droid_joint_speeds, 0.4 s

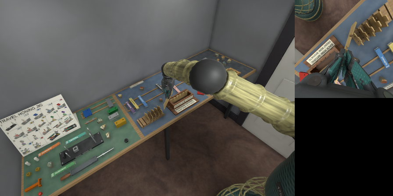R joints 124 -7 -52 98 56 -58 34, 693 -564 167, 0 1 -100, 97 -23 0, 3. Torso joints 640. Base. Camera 590 233 954, 23 -67 -71, -97 -21 -11

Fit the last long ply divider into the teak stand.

[-0.02, 0.17, -0.23, 0.19, 0.13, 0.01, 0.55, 1.00, -0.002, 0.000, 0.000, 0.000]
